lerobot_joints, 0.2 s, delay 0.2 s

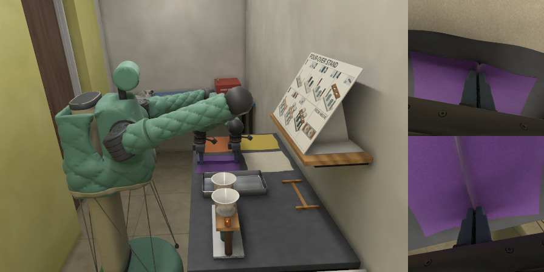R joints 111 11 -117 132 91 -59 122, 435 95 841, 0 0 -100, -11 -99 0, 3. L joints 89 39 -98 120 -95 83 -105, 636 74 841, 0 0 -100, -10 -99 0, 2. Torso joints 578. Base. Camera 399 -1450 1626, 4 93 -38, 100 -6 -6
{"right_j1.pos": 111.5, "right_j2.pos": 10.6, "right_j3.pos": -117.1, "right_j4.pos": 131.8, "right_j5.pos": 91.2, "right_j6.pos": -59.5, "right_j7.pos": 122.0, "right_grip.pos": 2, "left_j1.pos": 89.4, "left_j2.pos": 39.3, "left_j3.pos": -97.7, "left_j4.pos": 120.2, "left_j5.pos": -95.3, "left_j6.pos": 83.0, "left_j7.pos": -104.8, "left_grip.pos": 2, "t1.pos": 578.2, "forward.pos": 0.0, "left.pos": 0.0, "turn_left.pos": 0.0}

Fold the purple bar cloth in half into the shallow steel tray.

{"right_j1.pos": 115.0, "right_j2.pos": 12.3, "right_j3.pos": -113.7, "right_j4.pos": 132.5, "right_j5.pos": 97.0, "right_j6.pos": -61.1, "right_j7.pos": 119.5, "right_grip.pos": 5, "left_j1.pos": 92.7, "left_j2.pos": 39.6, "left_j3.pos": -96.0, "left_j4.pos": 120.8, "left_j5.pos": -91.2, "left_j6.pos": 85.1, "left_j7.pos": -104.8, "left_grip.pos": 0, "t1.pos": 578.5, "forward.pos": 0.1, "left.pos": -0.1, "turn_left.pos": 0.0}
